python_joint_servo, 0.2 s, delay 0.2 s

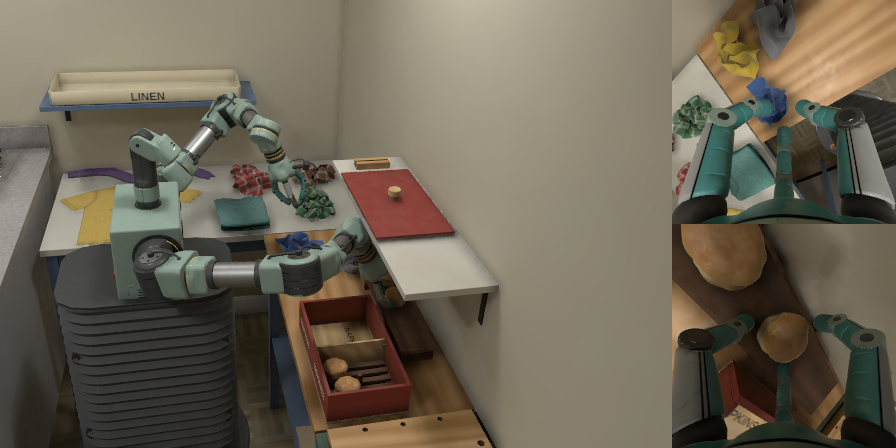R joints 103 30 -105 89 -130 77 -76, 674 -161 86, 54 0 -84, 41 -87 27, 75, tips 0 -46 147, 40 23 146, -40 23 147. L joints 128 42 -98 121 -109 101 -49, 449 161 231, 37 -4 -93, -11 -99 0, 32, tips 0 24 146, 21 -12 146, -20 -12 146. Torso joints 207. Base. Camera 127 -1621 1156, 22 85 -49, 97 -22 4
right.servo_j([1.803, 0.523, -1.839, 1.550, -2.273, 1.346, -1.327])
right.gripper.move(0.075)
right.move_thumb(0.000, -0.046, 0.147)
right.move_index(0.040, 0.023, 0.146)
right.move_middle(-0.040, 0.023, 0.147)
left.servo_j([2.239, 0.725, -1.707, 2.114, -1.901, 1.768, -0.851])
left.gripper.move(0.032)
left.move_thumb(0.000, 0.024, 0.146)
left.move_index(0.021, -0.012, 0.146)
left.move_middle(-0.020, -0.012, 0.146)
torso.move(0.207)
base.move(0.000, 0.000, 0.000)

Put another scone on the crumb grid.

right.servo_j([1.789, 0.482, -1.836, 1.429, -2.156, 1.374, -1.457])
right.gripper.move(0.076)
left.move_middle(-0.021, -0.012, 0.146)
